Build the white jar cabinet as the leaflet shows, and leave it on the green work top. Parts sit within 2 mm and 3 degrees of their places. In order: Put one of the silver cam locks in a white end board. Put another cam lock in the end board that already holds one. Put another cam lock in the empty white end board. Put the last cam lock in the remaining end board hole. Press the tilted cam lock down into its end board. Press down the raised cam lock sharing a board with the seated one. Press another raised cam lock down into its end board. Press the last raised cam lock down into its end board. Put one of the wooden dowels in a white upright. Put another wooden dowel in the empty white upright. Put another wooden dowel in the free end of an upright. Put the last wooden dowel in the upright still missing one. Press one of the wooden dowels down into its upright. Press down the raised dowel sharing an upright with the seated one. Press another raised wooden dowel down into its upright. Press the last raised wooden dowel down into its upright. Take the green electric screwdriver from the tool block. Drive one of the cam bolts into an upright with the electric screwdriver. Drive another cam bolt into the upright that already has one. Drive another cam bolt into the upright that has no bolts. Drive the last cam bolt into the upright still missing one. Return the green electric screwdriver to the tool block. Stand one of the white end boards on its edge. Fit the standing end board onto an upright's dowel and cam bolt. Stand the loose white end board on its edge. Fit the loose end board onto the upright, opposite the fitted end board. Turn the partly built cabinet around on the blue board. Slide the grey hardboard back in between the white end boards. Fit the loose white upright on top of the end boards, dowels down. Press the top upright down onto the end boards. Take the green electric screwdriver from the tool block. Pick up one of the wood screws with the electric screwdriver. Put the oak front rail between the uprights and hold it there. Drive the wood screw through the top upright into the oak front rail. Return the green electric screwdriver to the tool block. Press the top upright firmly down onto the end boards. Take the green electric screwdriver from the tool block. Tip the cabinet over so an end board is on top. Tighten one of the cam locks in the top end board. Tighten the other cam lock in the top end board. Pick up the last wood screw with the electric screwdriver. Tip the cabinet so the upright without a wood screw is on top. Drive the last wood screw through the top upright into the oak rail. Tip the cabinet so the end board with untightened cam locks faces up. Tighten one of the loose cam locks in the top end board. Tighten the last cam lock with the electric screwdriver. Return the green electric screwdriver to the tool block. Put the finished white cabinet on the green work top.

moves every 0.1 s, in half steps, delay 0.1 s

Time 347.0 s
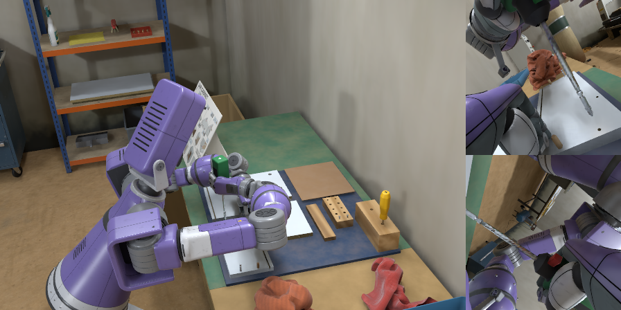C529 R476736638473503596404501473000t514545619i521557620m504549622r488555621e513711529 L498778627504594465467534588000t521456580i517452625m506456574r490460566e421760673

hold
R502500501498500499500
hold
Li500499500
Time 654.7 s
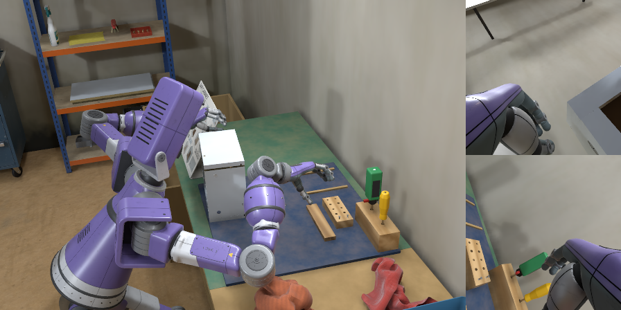C529 R556729600561579493560459569081t515499625i521595626m504596625r487596622e505734520 L476727717589545496455589503013t515467624i521439625m504439625r488439622e359708695

R538508529474488475500
R538508529474488475500
R538510529474488475500e506492518
R541510529472488474500
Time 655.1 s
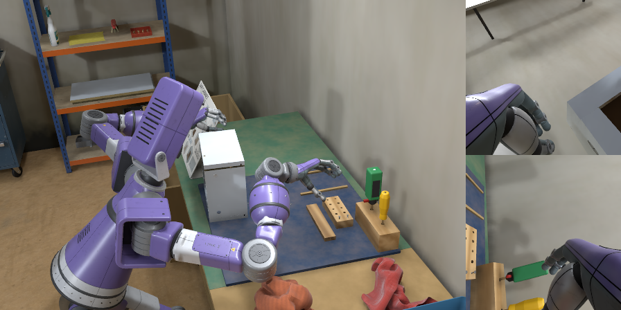C529 R564730606575564485547464581081t515499625i521595626m504596625r487596622e506733524 L476727717589545496455589503013t515467624i521439625m504439625r488439622e359708695

R541508529475488474500
R538510529475488474500
R538510526474488475500
R539510528474488475500
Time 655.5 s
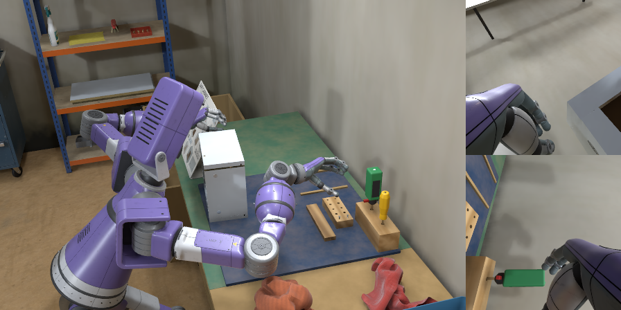C529 R572731611586548481535472589081t515499625i521595626m504596625r487596622e507732528 L476727717589545496455589502013t515467624i521439625m504439625r488439621e359708695

R541510529474488475500
R541516529474488475500
R542522527474488475500
R538544526475490477500e501512524
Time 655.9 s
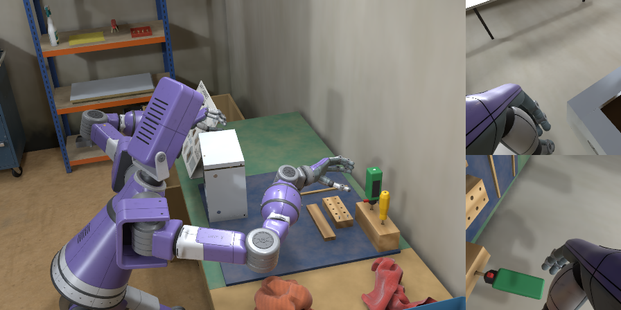C529 R582732618595525481522487597081t515499625i521595626m504596625r487596622e508732533 L476727717589545496455589502013t515467624i521439625m504439625r488439622e359708695

R538574524478490479500
R527584517485492487500
R517574511492496494500
R508546506497498497500
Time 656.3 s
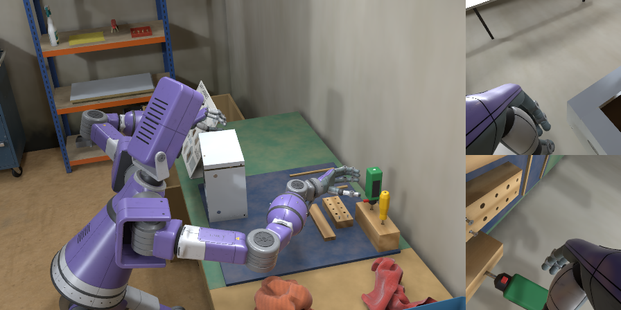C529 R590745623599509485515499599081t515499625i521595626m504596625r487596622e508738539 L476727717589545496455589502013t515467624i521439625m504439625r488439622e359708695

R502520501
hold
R500500500500500500500
hold
